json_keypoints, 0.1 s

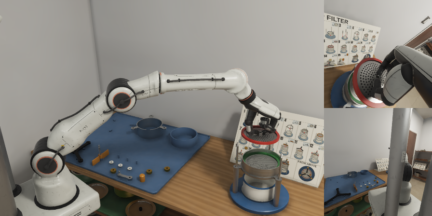R 740 -470 297, -1 0 -100, 82 -57 -1, 3, tips 24 48 154, 26 81 156, 9 64 89, -15 61 79, -31 60 72. Base. Camera -419 -1119 1036, 62 66 -42, 71 -70 -4
{"arm": {"points": [741.6, -470.9, 416.8, 730.8, -463.8, 296.9, 749.7, -476.8, 296.6], "thumb": [24.0, 48.0, 153.9], "index": [25.7, 80.8, 156.3], "middle": [9.2, 63.8, 89.1], "ring": [-14.7, 61.0, 79.3], "little": [-31.3, 59.9, 72.0]}, "base": [0.0, 0.0, 0.000]}

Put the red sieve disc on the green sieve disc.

{"arm": {"points": [744.9, -484.6, 413.5, 735.8, -479.4, 293.5, 752.1, -490.9, 293.4], "thumb": [25.4, 57.7, 149.8], "index": [27.3, 71.4, 151.5], "middle": [9.2, 63.5, 89.0], "ring": [-14.6, 60.8, 79.3], "little": [-30.4, 59.4, 72.5]}, "base": [-0.1, -0.1, 0.000]}
